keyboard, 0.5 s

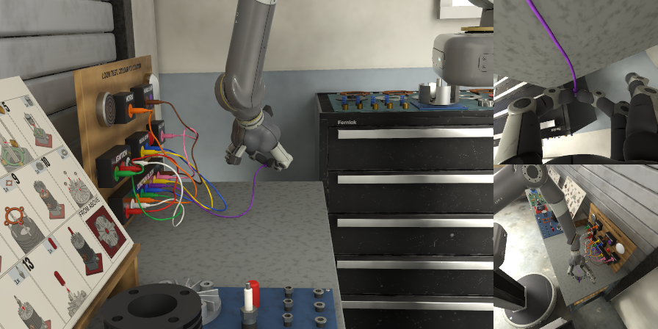R 41 334 1341, 21 73 65, -80 -25 55, 2, tips 0 -14 159, 30 97 176, 0 11 162, -30 99 175. Base. Camera 411, -1 24 97, 100 3 0

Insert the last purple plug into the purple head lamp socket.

> a28 r57 s19 i2 q23 j4 x2
